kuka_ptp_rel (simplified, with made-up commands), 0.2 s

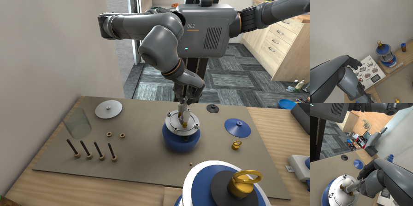R joints 81 63 -62 94 128 -80 -60, 549 -110 226, 0 -1 -100, -32 95 -1, 6, tips 16 35 123, 25 60 124, 6 55 124, -13 41 58. L joints 108 56 -57 66 -99 97 -148, 611 119 500, -1 0 -100, -100 0 1, 96, tips 17 13 122, 29 -106 123, 6 -107 125, -18 -107 121. Torso joints 652. Base. Camera 952 -176 562, -75 -7 -66, -8 100 -2

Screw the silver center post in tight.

R: PTP_REL {A1 1.14, A2 8.09, A3 -3.99, A4 11.34, A5 -6.49, A6 15.11, A7 21.87}
R: GRIP(0.0)
R: SET_thumb({thumb_x 0.6, thumb_y 3.1, thumb_z -1.1})
R: SET_index({index_x -1.0, index_y -2.8, index_z -0.3})
R: SET_middle({middle_x 0.0, middle_y -2.3, middle_z -0.6})
R: SET_ring({ring_x -0.1, ring_y 0.8, ring_z -1.5})
L: PTP_REL {A1 0.14, A2 -0.15, A3 -0.03, A4 -0.24, A5 -0.04, A6 0.06, A7 -0.07}
SET_torso({t1 -0.8})
